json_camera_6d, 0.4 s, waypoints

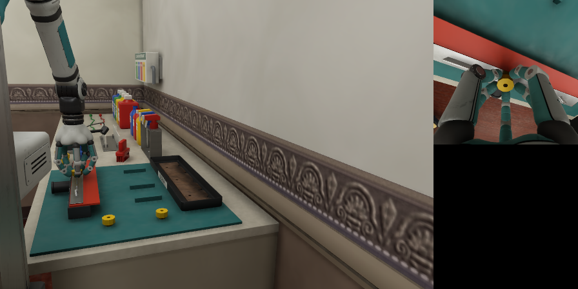R -435 81 1048, -3 97 23, -17 22 -96, 33, tips 0 -24 146, 24 -8 146, 15 21 146, -14 19 147, -23 -8 147. Camera 411, 3 -97 -23
{"arm": {"position": [-0.435, 0.081, 1.048], "rotation": [0.985, 0.068, -0.157, -0.168, 0.223, -0.960], "gripper": 0.033, "thumb": [0.000, -0.024, 0.146], "index": [0.024, -0.008, 0.146], "middle": [0.015, 0.021, 0.146], "ring": [-0.014, 0.019, 0.147], "little": [-0.023, -0.008, 0.147]}}

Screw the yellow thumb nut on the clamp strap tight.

{"arm": {"position": [-0.435, 0.082, 1.048], "rotation": [0.975, 0.080, -0.208, -0.220, 0.219, -0.950], "gripper": 0.025, "thumb": [0.000, -0.023, 0.146], "index": [0.021, -0.007, 0.147], "middle": [0.012, 0.017, 0.146], "ring": [-0.012, 0.017, 0.147], "little": [-0.022, -0.007, 0.147]}}
